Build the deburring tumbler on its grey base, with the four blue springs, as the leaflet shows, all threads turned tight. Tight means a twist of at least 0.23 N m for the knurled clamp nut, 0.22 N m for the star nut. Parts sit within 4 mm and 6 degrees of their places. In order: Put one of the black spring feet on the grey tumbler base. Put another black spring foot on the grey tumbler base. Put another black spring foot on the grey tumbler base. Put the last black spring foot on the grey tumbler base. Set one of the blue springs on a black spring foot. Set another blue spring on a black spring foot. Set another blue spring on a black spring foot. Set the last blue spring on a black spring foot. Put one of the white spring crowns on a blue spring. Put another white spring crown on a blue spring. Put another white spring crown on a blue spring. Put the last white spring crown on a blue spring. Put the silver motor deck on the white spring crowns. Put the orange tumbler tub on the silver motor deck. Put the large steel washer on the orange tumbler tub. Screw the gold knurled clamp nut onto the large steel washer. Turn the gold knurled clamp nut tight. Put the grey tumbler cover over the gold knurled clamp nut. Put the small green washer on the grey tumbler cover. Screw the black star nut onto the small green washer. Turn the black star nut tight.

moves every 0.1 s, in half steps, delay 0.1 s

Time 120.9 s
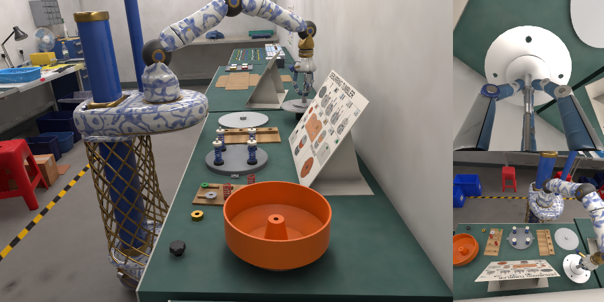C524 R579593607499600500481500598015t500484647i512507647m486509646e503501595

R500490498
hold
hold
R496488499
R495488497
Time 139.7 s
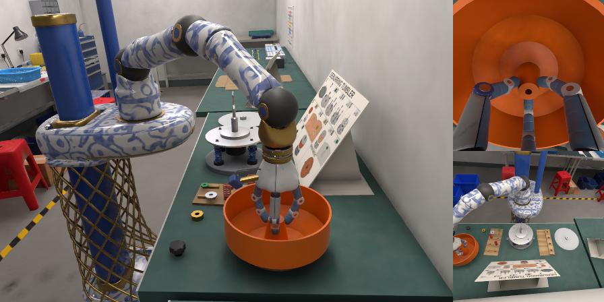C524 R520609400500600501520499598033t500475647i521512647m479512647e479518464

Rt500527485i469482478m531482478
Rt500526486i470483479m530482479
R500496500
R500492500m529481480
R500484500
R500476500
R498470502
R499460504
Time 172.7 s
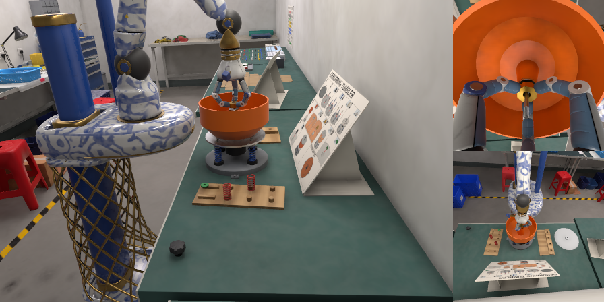C524 R501577512500600500429500570025t500477632i517508632m482509632e442459519

R500500502500612500500i489492492
R500500500500614500500
R500500500500614500500
R498500500500612500500
R498500500500612500500
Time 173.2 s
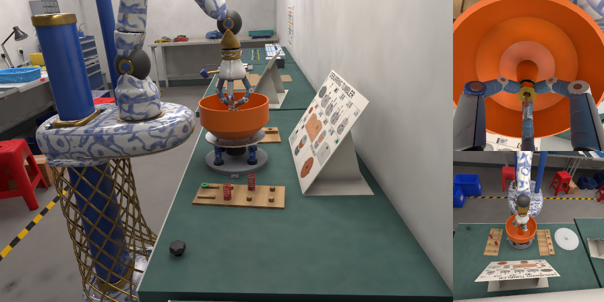C524 R502577513500600500525500597025t500477632i517508632m482509632e442459520

R498500500500614500500
R498500500502614500500
R498500500502614500500
R498500500500614500500
R498500500500614500500
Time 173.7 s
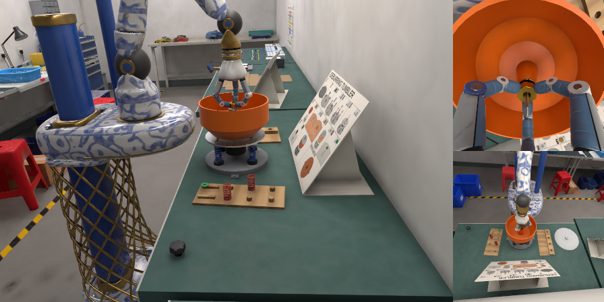C524 R502577513500600500597500524025t500478632i517508632m481509632e442459521

R498500500500614500500
R498500500500612500500
R498500502500612500500
R498500502500614500500
R498500502500614500500
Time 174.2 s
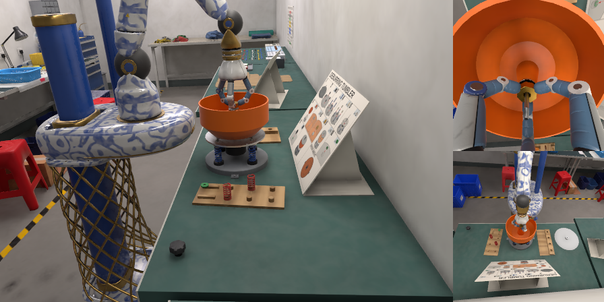C524 R502577512500600500568500427025t500478632i517509632m481509632e443459522

R498500502500612498500
R498500502500612498500
R498500502500614500500
R498500502500614500500
R498500502500614500500
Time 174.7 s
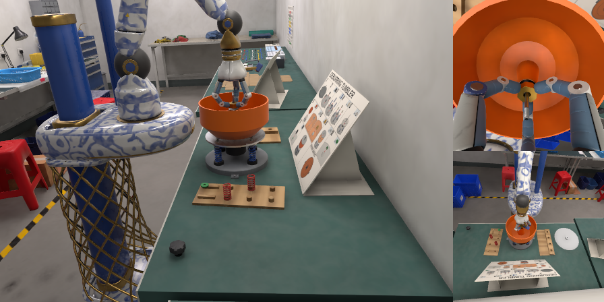C524 R502577512500600500468500405025t500478632i517509632m482509632e443459523

R498500502500614500500
R498500502500610500500
R500500502500594500500
R500500502500572500500
R500500502498540500500
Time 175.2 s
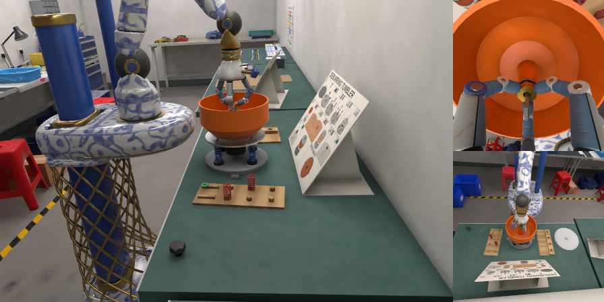C524 R501577512500600500404500472025t500478632i517508632m482509632e443459524

hold
hold
hold
R500500500500496500500t500505497i494496496m506495496
R500500500500490500500t500499500i499500500m501500500
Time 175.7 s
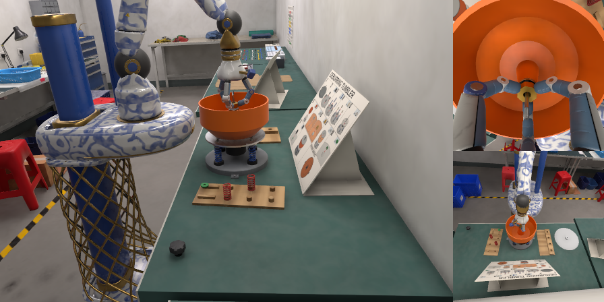C524 R501577512499600500401499483025t500478632i517508632m482509632e443459524

R500500502500474500500i501500500m499501500
R502500502500452500500t500499500i502500500
R502500500500422500500t500498500i502500500m498501500
R500500500500398500500t500497500i502500500m497501500
R500500500500388500500t500496500i503501499m497502500
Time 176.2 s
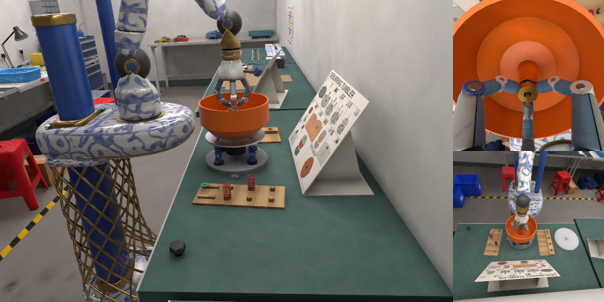C524 R502577512500600499420500440030t500475632i520510633m480510632e443459524

R500500500500386500500
R500500500500386500500t500499500i502502500m498501500
R500498500500386500500i502502500m499501500
R500498500500386500500t500501500m499501500
R500500502500388502500
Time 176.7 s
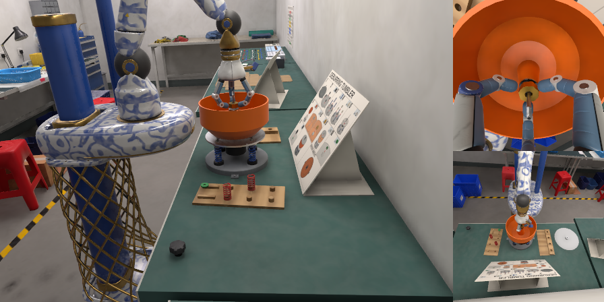C524 R502577512501600499515499401037t500472632i523512632m477512632e442459522

R500500500500388502500
R502500500500386500500m500501500
R500500500500384500500i500501500
R500500500500386500500
R500498500500386500500
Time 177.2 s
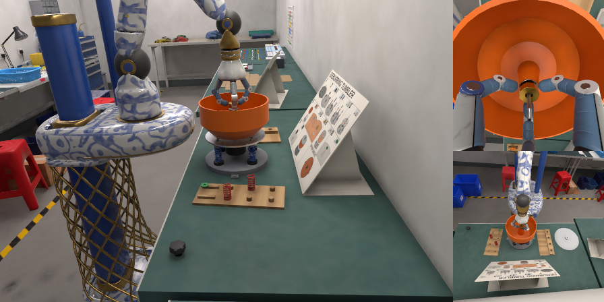C524 R502577512500600500594499466038t500473632i524513632m477513632e442459521

R500498500500386500500
R500500500500386502500
R502500500500386502500
R502500502500386500500
R500500500500386500500
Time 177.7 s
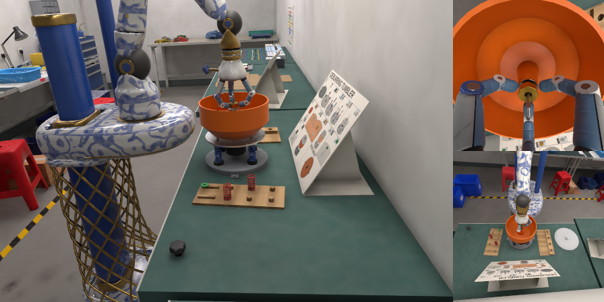C524 R502577512500600501574500567038t500473632i524513632m477514632e442459520

R498500500500388500500
R500498500500388500500
R500498500500386500500
R500500500500386500500
R500500502500386500500
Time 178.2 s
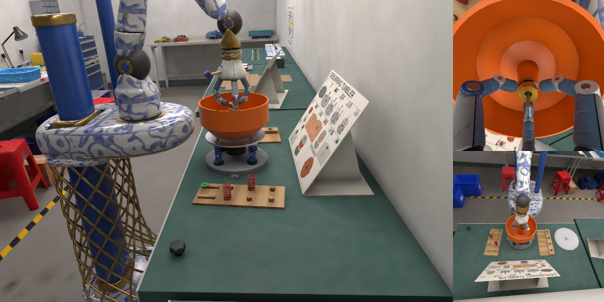C524 R502577513500600501477499597038t500473632i524513632m477514632e442459519

R500500500500390500500
R500500500500406500500
R500500500500430500500
R500498500500460500500
hold
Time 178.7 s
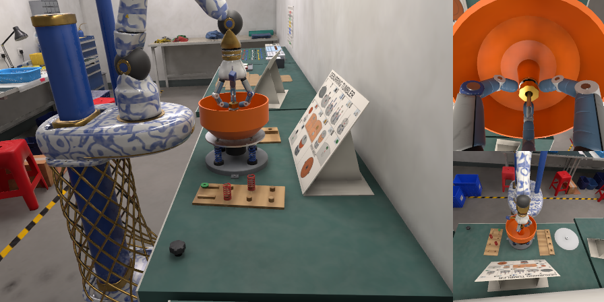C524 R502577513499600500412499547038t500473632i524513632m477514632e442459519

R500500500
hold
Rt500503500i498499500m502499500
R500500500500504500500t500505500i496498500m504498500
R500500500500506500500
R500500500500508500500t500503500i496498500m504497500
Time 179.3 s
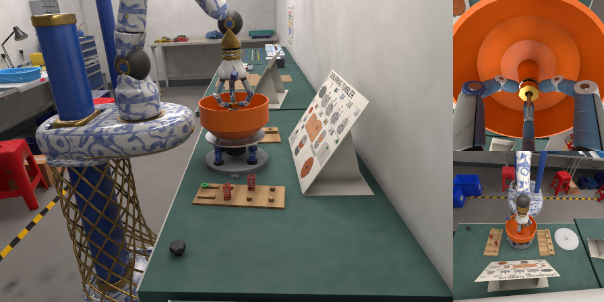C524 R502577513500600500411499546034t500476632i522513632m478513632e442459519

R500500500500510500500t500503500i499499500m504497500
R500498500500518500500t500498500i501500500m504497500
R500498500500532500500t500500499i497499499m502499499
R500500500500566500500t500504497i492496495m506496495
R500500498500598500500i491495495m507495494
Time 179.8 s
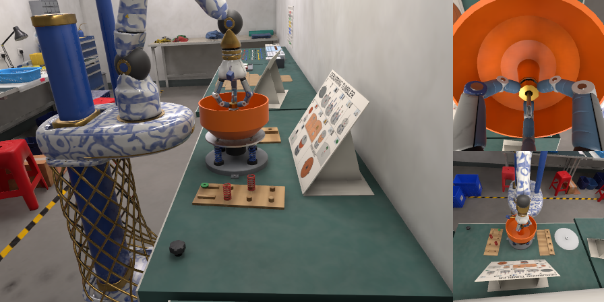C524 R502577513500600500420499560029t500477632i521511632m482511633e442459519

R500500500500612500500t500506497i491495495m508495494
R498500500500614500500t500507497i490495495m509495494
R498500500500614500500t500508496i489494494m511494494
R498500500500616500500t500509495i489493493m512494492
R498500500500614500500i488493492m513494492
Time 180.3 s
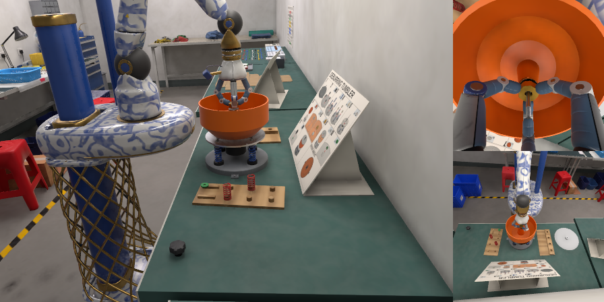C524 R502577512500600500508500600026t500478632i518511631m483509632e442459520

R498500502500614500500
R498500502500614500500
R498500502500616500500
R498500502500616500500
R498500502502614498500
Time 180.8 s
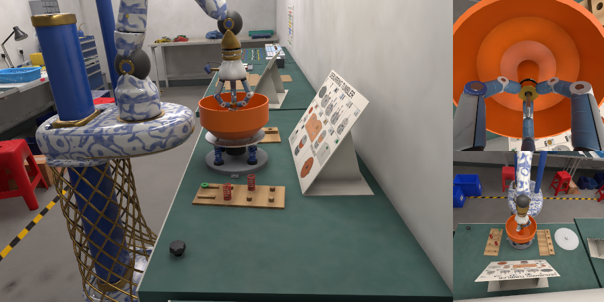C524 R502577512500600500592500539025t500478632i518511631m483509632e442459521

R499500504500614498500
R499500504500614500500
R501500504500616500500
R501500504500616500500t500509495i489492492
R501500504500614498500
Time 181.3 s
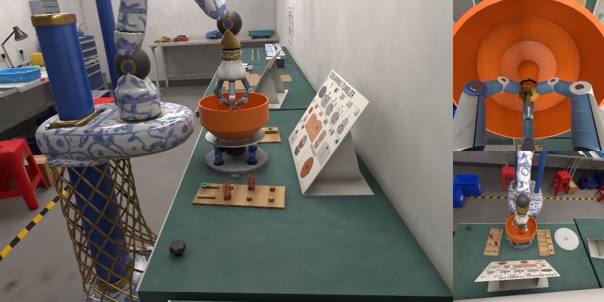C524 R502577512500600500578500437025t500478631i518511631m483510632e442459522

R501500504500614498500
R503500504500614500500
R503500504500616500500
R502500502500614498500
R502500502500614498500
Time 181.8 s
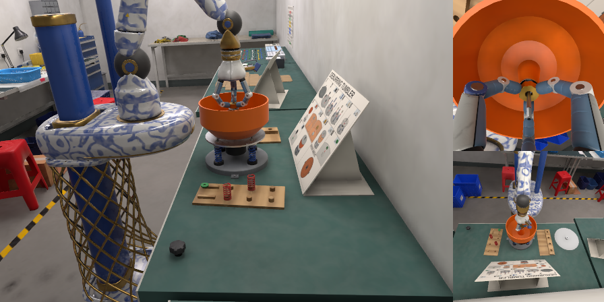C524 R502577512500600500480500402025t500479631i518511631m483510632e443459523

R504500501500616500500
R504500501500612500500
R502500500498594500500
R502500500500572500500
R502500500500540500500
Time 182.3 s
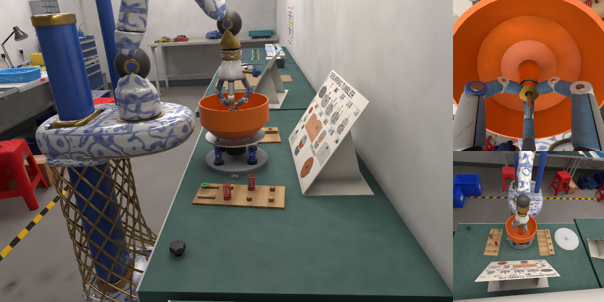C524 R502577513500600500406500465025t500479632i518511632m483510632e443459524

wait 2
R502498500500500500500
hold
Rt500507496i491493494m509494495
R502500498500496500500t500502498i497497498m503498498
R502500498500490500500t500499500i501500500m499500500
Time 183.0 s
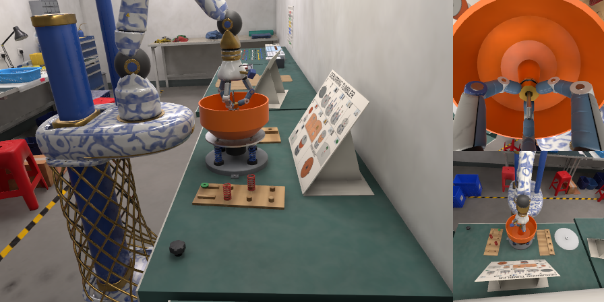C524 R502577513500600500402500483025t500479632i518511632m483510632e443459524

R502500500500472500500t500498500i501501500m499501500
R502500500500452500500t500498500i502501500m499501500
R500500500500422500500t500497500i502501500m499502500
R500498500500398500500t500497500i503501500m498502500
R500498498500390500500m498502499
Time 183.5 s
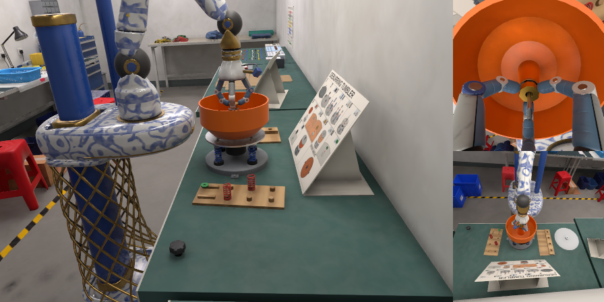C524 R502577513500600500415500447031t500476631i521513632m481511632e443459524

R500500500500386500500m497502500
R500500500500386500500t500499501
R500500498500386500500t500499501
R500500500500386500500m499500501
R500500500500388500500
